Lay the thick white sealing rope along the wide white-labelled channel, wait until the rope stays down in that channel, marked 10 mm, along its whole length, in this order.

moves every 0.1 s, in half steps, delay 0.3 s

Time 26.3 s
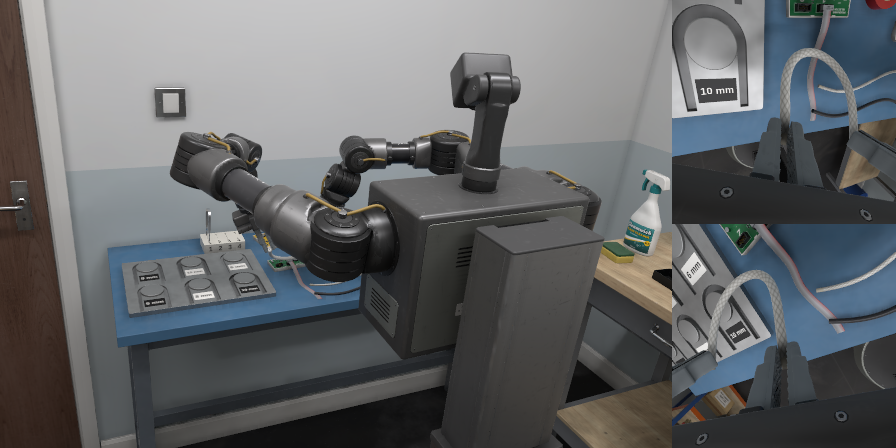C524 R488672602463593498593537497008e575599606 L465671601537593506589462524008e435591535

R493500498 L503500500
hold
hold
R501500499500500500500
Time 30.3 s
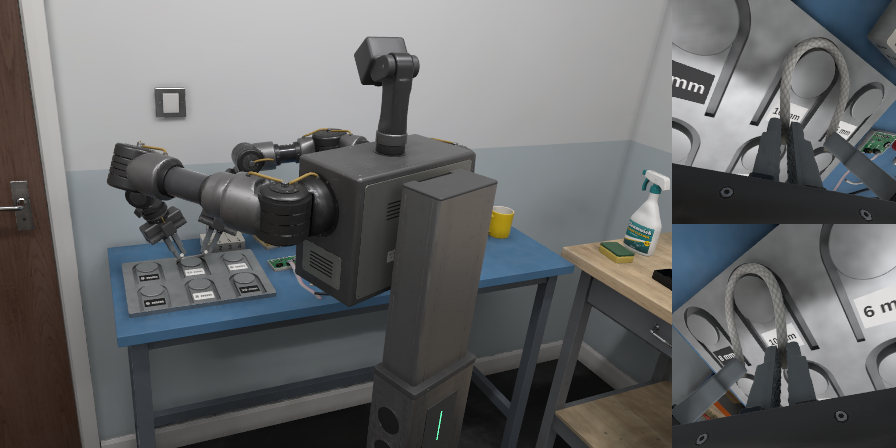C524 R417688620462591484592540506008e502613647 L403689614539591515570460559008e396603547

R506530492 L503530492
R504520499501498499500 L499520496500502503500
R503514503 L499514499497504506500
R503506506497504506500 L497508503498510516500
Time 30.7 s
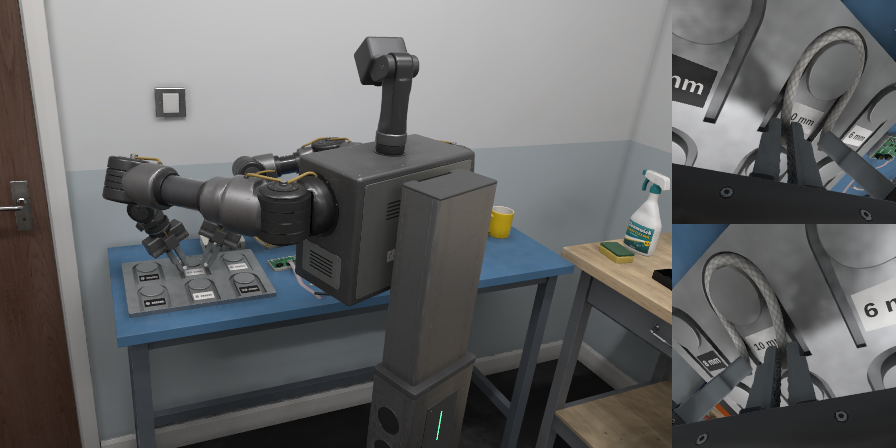C524 R418696617461591484591540505008e502619647 L404696612540590516569459560008e395608545

R504502507496510513500 L496506501500516525500
R507500507494512517500 L497506500501518530500
R506498506494512517500 L497504500502518531500
R506498503493512515500 L496504499504516530500
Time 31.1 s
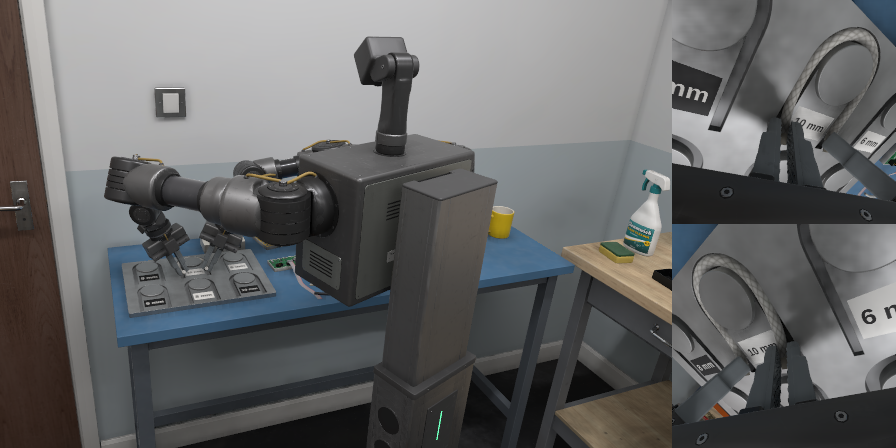C524 R418698617458589484590543503008e504621649 L403698611532594513576466556008e396607546

R503496500494510511500 L496504499504516530500
L496502499503510520500
hold
hold
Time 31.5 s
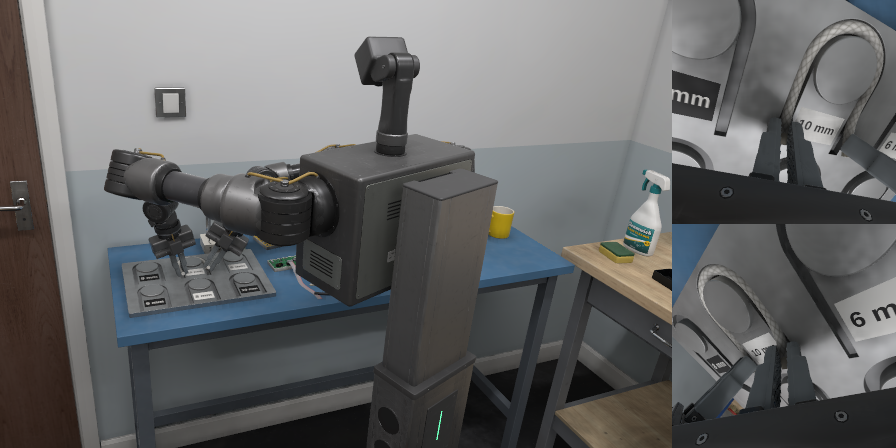C524 R420697618448584484585552494008e511626654 L403699611514598513587481546008e396604546

R500500500500500500500 L500502500
hold
R501500501 L500502500500500500510
L500502500500500500505
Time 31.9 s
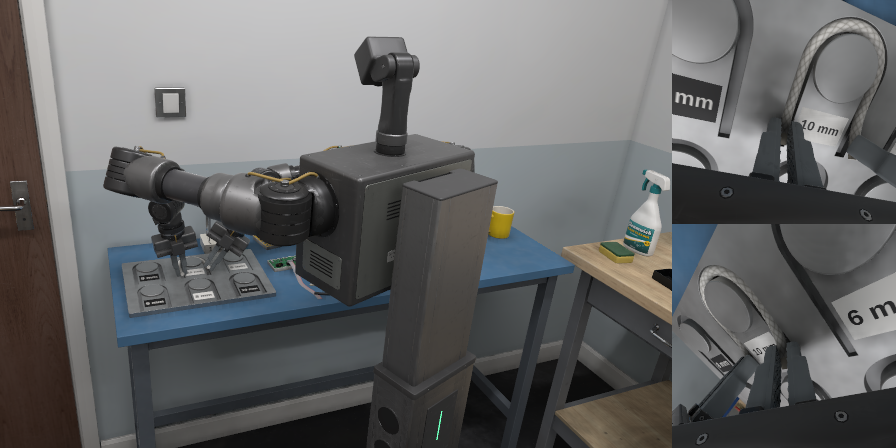C524 R419697618447584484585552493008e511626655 L403699611511599513588484544008e396603546

hold
hold
hold
hold
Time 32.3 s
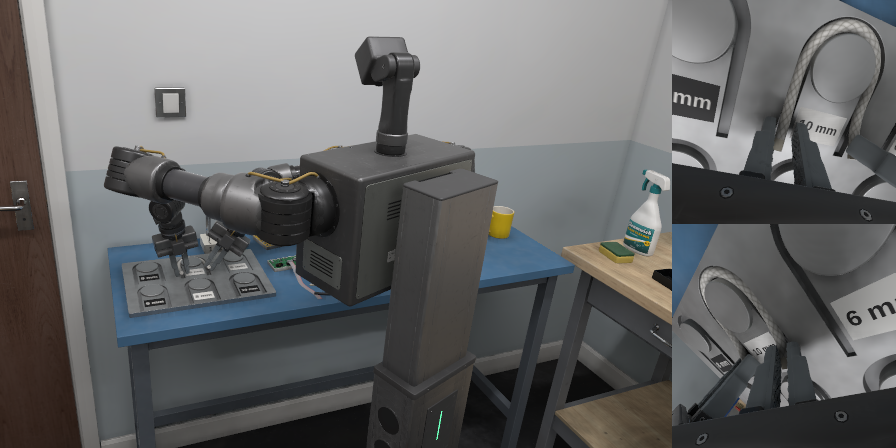C524 R420697618447583484585552493008e511626655 L403699611511599513588485544013e396603547

L500498500503504494500
L500492500504514485500
L503486500507516473500
L508482500509512466500
